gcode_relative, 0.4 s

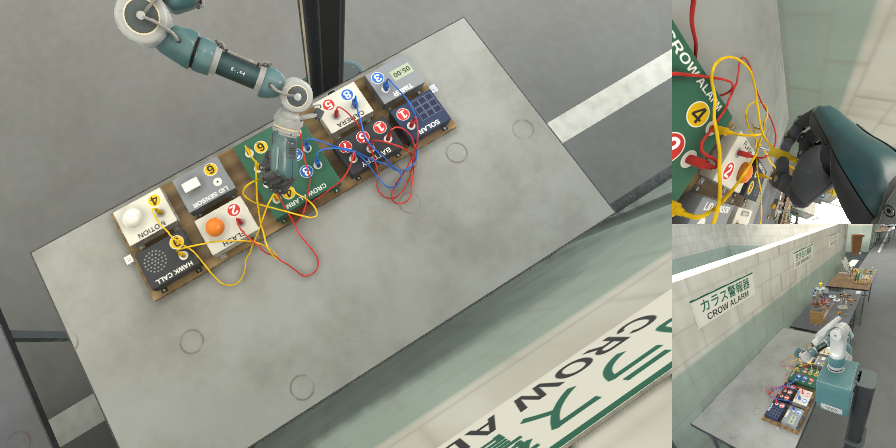R 417 -459 154, -7 -77 -63, 100 -9 0, 1, tips 17 35 106, 20 55 108, 7 45 62, -10 43 56, -22 42 51. Base. Camera 804 -498 1187, -20 12 -97, 52 86 0

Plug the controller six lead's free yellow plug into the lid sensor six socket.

G91 G1 X-60.3 Y-60.6 Z-17.8 A-6.1 B0.2 C16.5 S0.0
M100 (index) -0.3 -1.0 0.0
